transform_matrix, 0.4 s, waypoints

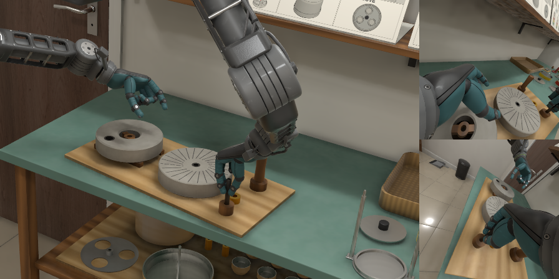R 254 -285 76, 1 0 -100, 16 99 0, 3, tips 15 37 124, 24 54 125, 6 57 125, -10 41 57. L 343 26 149, -13 -76 -64, -99 16 1, 45, tips 15 -5 125, 15 -88 126, 6 -44 74, -10 -40 66. Base. Camera -950 -1010 927, 74 49 -46, 58 -81 8
right matrix: -0.987 0.161 0.006 0.254 0.161 0.987 0.000 -0.285 -0.006 0.001 -1.000 0.076; gripper: 0.003; thumb: 0.015 0.037 0.124; index: 0.024 0.054 0.125; middle: 0.006 0.057 0.125; ring: -0.010 0.041 0.057
left matrix: -0.096 -0.987 -0.129 0.343 -0.635 0.160 -0.756 0.026 0.766 0.009 -0.642 0.149; gripper: 0.045; thumb: 0.015 -0.005 0.125; index: 0.015 -0.088 0.126; middle: 0.006 -0.044 0.074; ring: -0.010 -0.040 0.066
base: 0.000 0.000 0.000

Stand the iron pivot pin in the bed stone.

right matrix: -0.987 0.161 0.005 0.267 0.161 0.987 0.001 -0.260 -0.005 0.002 -1.000 0.123; gripper: 0.000; thumb: 0.015 0.047 0.121; index: 0.023 0.049 0.123; middle: 0.006 0.051 0.123; ring: -0.010 0.043 0.056
left matrix: -0.096 -0.987 -0.128 0.343 -0.635 0.160 -0.756 0.025 0.767 0.009 -0.642 0.149; thumb: 0.015 -0.005 0.124
